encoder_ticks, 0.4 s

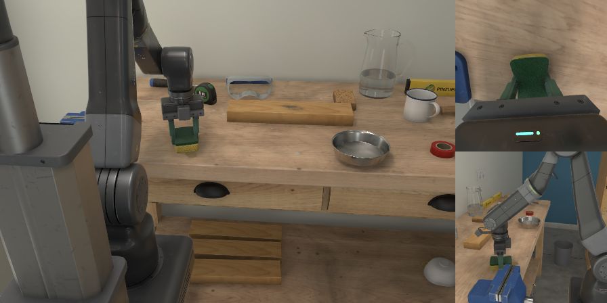R joints -2 31 100 0 49 -16, 481 -50 21, 0 0 -100, 31 -95 0, 52. Torso joints 426. Camera -624 -314 631, 86 11 -50, 12 -99 -2
2024,2404,3187,2045,2601,1867,52,426

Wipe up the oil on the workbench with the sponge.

2079,2350,3280,2048,2563,1809,51,426
